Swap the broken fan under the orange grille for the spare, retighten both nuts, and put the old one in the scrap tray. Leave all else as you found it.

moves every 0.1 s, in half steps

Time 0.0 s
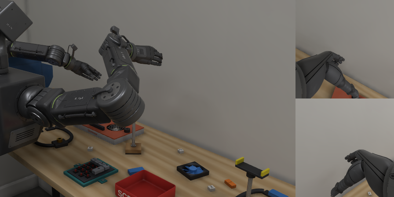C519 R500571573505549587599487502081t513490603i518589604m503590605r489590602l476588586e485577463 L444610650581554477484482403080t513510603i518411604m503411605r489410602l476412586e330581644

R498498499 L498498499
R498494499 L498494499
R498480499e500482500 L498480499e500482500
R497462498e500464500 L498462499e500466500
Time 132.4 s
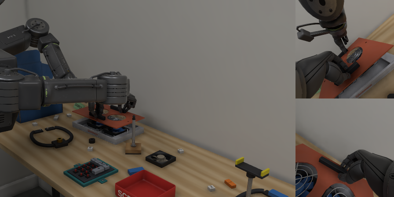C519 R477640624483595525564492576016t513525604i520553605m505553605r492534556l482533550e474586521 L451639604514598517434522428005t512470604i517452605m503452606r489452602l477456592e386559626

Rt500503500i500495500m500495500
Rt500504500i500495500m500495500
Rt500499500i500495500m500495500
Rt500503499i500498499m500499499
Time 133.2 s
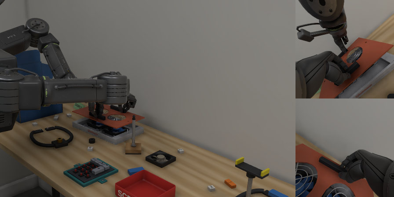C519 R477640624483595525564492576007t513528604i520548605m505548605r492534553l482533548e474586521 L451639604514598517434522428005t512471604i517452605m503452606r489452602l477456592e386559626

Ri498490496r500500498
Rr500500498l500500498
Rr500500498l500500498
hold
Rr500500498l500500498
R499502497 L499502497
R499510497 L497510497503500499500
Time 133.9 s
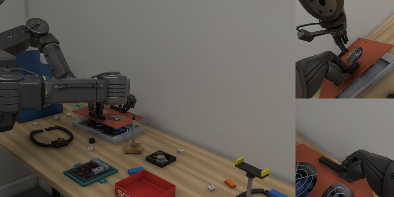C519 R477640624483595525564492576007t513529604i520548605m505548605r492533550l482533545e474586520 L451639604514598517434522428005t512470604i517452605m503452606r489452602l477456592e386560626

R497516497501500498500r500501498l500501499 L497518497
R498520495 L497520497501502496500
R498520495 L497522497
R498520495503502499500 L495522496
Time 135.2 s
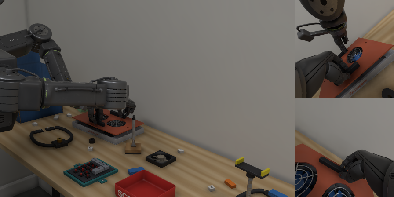C519 R476646623484595526565490576007t513528604i520548605m505548605r491535547l482535543e473590520 L451646604516597518434524429005t512470604i517452605m503452606r489452602l477456592e388565626

R499514497 L499512497498500499500
R499514497 L499512497
R499514497 L499512497
R498512499 L498512499
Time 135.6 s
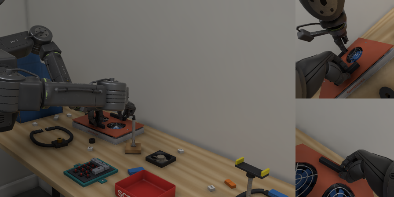C519 R476649623484595525565491576007t513528604i520548605m505548605r491535547l482535543e473591521 L451649604516597517434523429005t512470604i517452605m503452606r489452602l477456592e388567626

R498512499 L498512499e506506496
R498510499e496502505 L498508499
L499504497
R499500497
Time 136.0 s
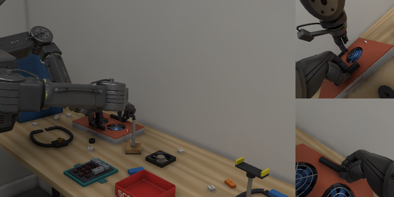C519 R476651623484595525565491576007t513528604i520548605m505548605r491535547l482535543e473592521 L451650604516597517434523429005t512470604i517452605m503452606r489452602l477456592e389567625

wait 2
Lt504466481i499522489m501510495r500503499
Lt501474488i499515494r501504498
Lt499493500i500494502m500496500r502512490l502503498
Lt499519503i502478503m500476502r504519474l507512486
L498500499t499536500i502465500m501465501r503517459l507514469
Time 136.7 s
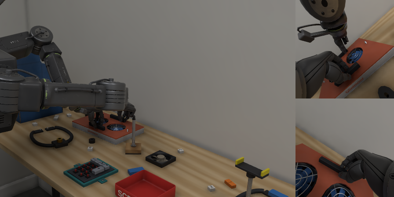C519 R476651623484595525565491576007t513528604i520547605m505547605r491535547l482535543e473591521 L451650604517597517434524429024t512475606i518438608m503439607r490458593l482465584e389567625

Lt499532500i503471499m502465499r503512459l503507464
Lt500530498i502482497l499498474
Lt501530495i501490497r500499493l498496489
Lt501513496m501497499r500500498
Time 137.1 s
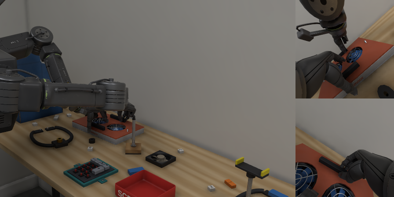C519 R477651623484595525565491576007t513528604i520548605m505547605r491535547l482535543e473591521 L451651604516597517434523429080t512509604i520414605m505411606r492467557l482467551e389568625

Rt501514495i498493497m500494497r500501500 Lt501498500i500501500m501502500r500500498l500500499
Rt500504499i499498499m500498499r500501500 L498498499500502500500t500488502i500508501m500509500l500500499
R499500497500502500500t500499500i500501500m500501500r500499500 Lt500482502i500511500m500512500
R499500497500500500500t500499500m500501500r500499500 Lm500511500
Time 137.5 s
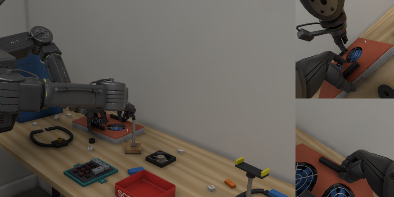C519 R477651623484595525565491576009t513527604i520549605m505548605r491536547l482535543e473591521 L451651604516597517433523429067t512500605i519422607m505419606r492467556l482467550e389568625

R499496497t500498500i500502500m500502500 L499494497500498500500t500490500m500512500
R497478497500498500500t500498500i500502500m500503500 L499476497t500490500i501505499m500512500
R498460493501496498500t500493500i500507500m500508500r500500501l500500501 L496460500t500496500i501511500m500510500
R496450482499492497500t500489500i500512500m500513500r500499505l500499503 L487452512500496500500t500497500i500510500
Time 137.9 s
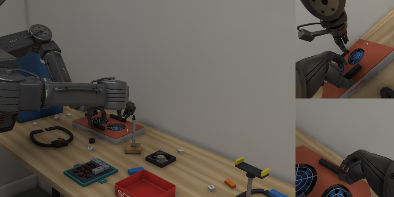C519 R476647623484596525564490576019t513522604i520554605m505554605r491535548l481535543e473590520 L451647604516597517434523429042t513488605i520432606m505434606r492467555l482467550e388566626

R497456467496488494500i500512500m500512500r500500504 L474458522497494501500t500498500i500505500m500503500
R496472454492482493500r500500503l501498504 L460472538497492503500t500496499m500503499e453474523
R496486441491476490500r500500502l500500503 L450486554495490502500t501484497i499507499m500509498r500499498l500500498e440482529
R493494427488470487500e529470447 L438496573494484504500t500497500i500502500m500502500r500499500l501500500e427486535
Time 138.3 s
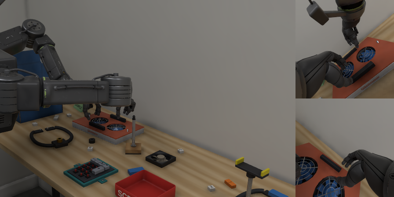C519 R476643615487597520555491583037t513515604i520564605m505564605r492534552l482534548e477585514 L444642611514598515437521425027t513479604i520438605m505440604r492466554l482467549e380561630

R485496413486464486500r500500502l500500501e530468437 L433498588492480505500t500503500i500499500m500497500e411492539
R468500403485462484500l500500501e527466433 L438502603489474507500i500497500m500495501l500500501e413496534
R446506399484460485500r500500502e522474436 L449506613486470508500e419504527
R421514404486464486500e515482448 L470512621486468508500e431524525
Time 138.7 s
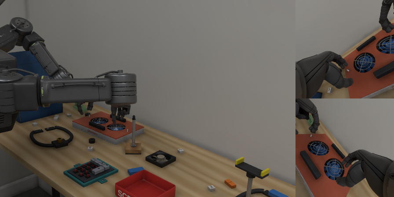C519 R471643599493599509535494594037t513514604i520564605m505564605r492534554l481534549e482580503 L434643629509599510449513415036t513485604i520436605m505436605r492466555l482467550e365560636

R404518413487468489500r500500502l501500501 L483516626486466510500e442542523
R398518425489472489500 L492518623486466510500e468546516
R401518433488476491500 L496518614488468508500e486538510
R418514446490480492500l500499501 L499512589491474507500e493532506
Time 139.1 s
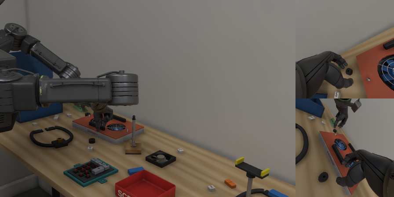C519 R454646586499600502519498598037t513514604i520564605m505564605r492534556l482534550e484579498 L433646649502600502465503406036t513485604i520436605m505436605r492466555l482467550e357567639

R438512460493486495500 L500508564494482504500e499528504
R464506476 L500504534497490503500e497522503
R483504489498496499500 Le502512501
L499500502500498500500
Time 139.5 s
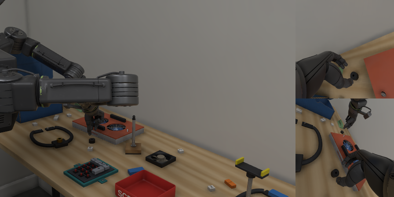C519 R448647582500600500514500599037t513514604i520564605m505564605r492534556l482533550e483580498 L432647655500600500471500404036t513485604i520436605m505436605r492466555l482467550e357570639

hold
R499498497
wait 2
L501498496
L502498494
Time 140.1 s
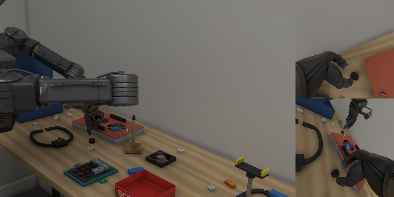C519 R448647582500600500514500599037t513514604i520564605m505564605r492534556l482533550e483580498 L433647655500600500471500404036t513485604i520436605m505436605r492466555l482467550e357571639

hold
hold
hold
R498502499 L498500499m500501500
R499514502t500503500i500499500m500499500 L496514499t500497500i500501500m500502500
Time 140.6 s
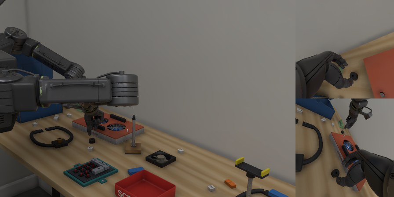C519 R448647582500600500514500599037t513514604i520564605m505564605r492534556l482533550e483580498 L433647655500600500471500404036t513485604i520436605m505436605r492466555l482467550e357571639

R499530504t500509499i500496499m500497499r500500498l501500498 L494528498t500492499i500503500m500504499r500500499l500500499
R500542504t500503500i500499500m500499500r500500499l501500500 L494542498t500500501i500501500m500499500r500501500l501500500
R499548502t500498500i500501500r500499500 L494548498m500499500
R499542502r500500501l500500501 L496542499r500500501
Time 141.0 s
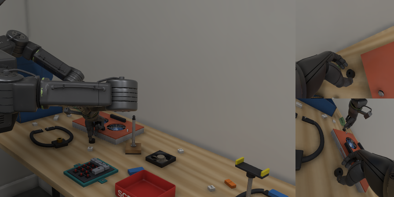C519 R448655583500600500514500599033t513517604i520563605m505563605r492534555l482533550e483584499 L432655655500600500471500404034t513484605i520437605m505437605r492467555l483467550e358574639

R498534499 L497532497t500501500
L499518497
R499508497
hold
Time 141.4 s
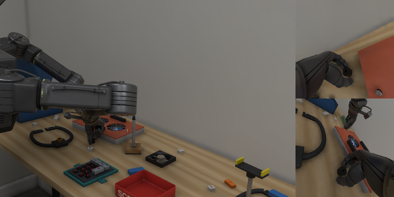C519 R448658583500600500514500599036t513515604i520563605m505563605r492534556l482533550e482587500 L432658655500600500471500404034t513484605i520437605m505437605r492466556l483467550e359576639

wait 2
Rt500505500i500496500m500496500 Lt500494500i500504500m500505500
hold
Ri500496500m500496500 Lt500494500i500504500m500505500
Rt500504500i500496500m500496500 Lt500495500i500504500m500505500
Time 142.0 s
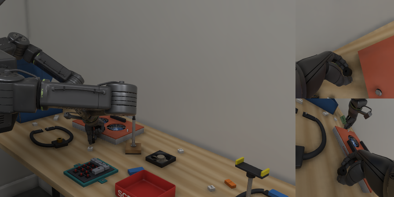C519 R448658583500600500514500599028t513519604i520560605m505559605r492534556l482533550e482587500 L432658655500600500471500404025t513479605i520441605m505442605r492466556l483467550e359576639

Ri500496500m500496500 Lt500495500i500504500m500505500
Rt500503500i500496500m500496500 Lt500495500i500504500m500505500
Rt500504500i500496500m500496500 Lt500498499i501500500m500501500
Rt500499500i500496500m500496500 Lt501491497i500502499m500503498r500500499l500500499
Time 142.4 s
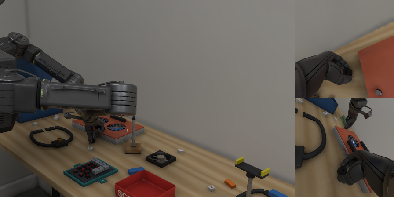C519 R448658583500600500514500599022t513521604i520556605m505555605r492534556l482533550e482587500 L432658655500600500471500404021t513478605i520444605m505445606r492466556l483467550e359576639

Rt500501500i500499500m501500500 Lt501485495i499505498m500506497r500500497l500500498
Rt500507498i499498499m500498499r500500499l500500499 Lt502481494i499508498m500509496
Rt501515497i499496499m500496498r500500497l500500498 Li499509498l500500498
Rt502519495i499493498m500492497l501500498 Lt501483495r500500498l500500498
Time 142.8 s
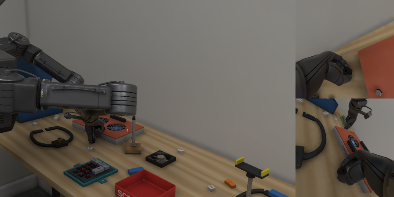C519 R448658583500600500514500599020t513522604i520555605m505554605r492534555l482533549e482587500 L432658655500600500471500404018t513475604i520444605m506445605r492466553l483467548e359576639

Rl501500498 Lr500500498
Rt501517495i499490498m500491497r500500498l501500498 Lr499500498l501500498
Rr500500498 Lr499500498
Ri498491497r500500498l500500498
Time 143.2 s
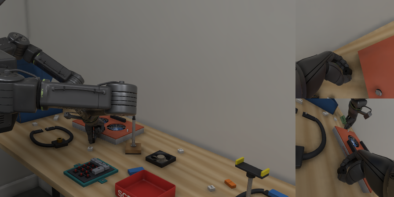C519 R448658583500600500514500599019t513523604i520554606m506554605r492534552l483533547e482587500 L432658655500600500471500404018t513475604i520444605m506445605r492466551l483467546e359576639

Rt502517495r500500498l500500498 Lr500500498l500500498
hold
Rr500500498l500501498
R499496497500498500500 L499496497r500499498l500499499
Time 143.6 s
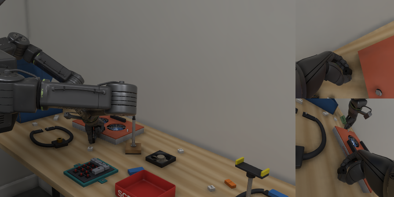C519 R448658583500600500514500599019t513523604i520554605m506554605r492534550l482533545e482587500 L432658655500600500471500404018t513475604i520444605m506445605r492467549l482467544e359576639

R499482497500492500500 L499482497500494500500e503488499
R501466498500484500500r500501499l500501499 L499464497500488500500e505480498
R503450499500476500500 L500450494500480500500e505474498
R508446501500470500500 L502446490500478500500e512476496
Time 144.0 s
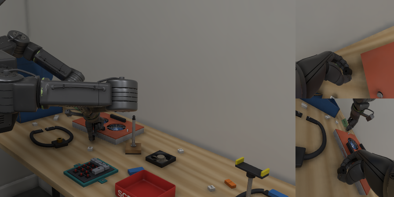C519 R448654583500600500506500600019t513523604i520554605m506554605r492534548l482534543e483583499 L432654655500600500477500403018t513475604i520444605m506445605r492466548l482466543e359574639

R519452505500468500500 L505452481500476500500
R534464513499466502500r500501499 L506464472500476500500
R554476520499466502500 L509476465500474500500e538484489
R575486528500464500500 L510486457500474500500e549476484
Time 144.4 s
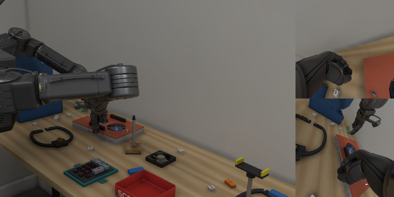C519 R453647585500600499486501599019t513523604i520554605m506554605r492535547l482535543e483573499 L433647651500600500491500400018t513475604i520444605m506445605r492466548l482466543e362570638

R595494538503462499500 L513494447500472500500e562474478
R608498543503458499500 L514496441502470501500e568470472
R610498543502458501500 L514498439500470500500t503483495r500499499l500499499e569478470
R602500536502458501500 L513500443499472502500e566474467
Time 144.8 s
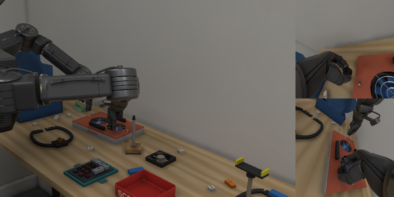C519 R471646592500600499464501593019t513523604i520554605m506554605r492535547l482535543e483578501 L435646642501600500508500400018t513475604i520444605m506445605r492465547l482466543e372565634

R581500528502464501500 L511500453499478502500e556480470
R560500522503472499500 L507500464499482502500e544482474
R534498513 L502498477e528490483
hold
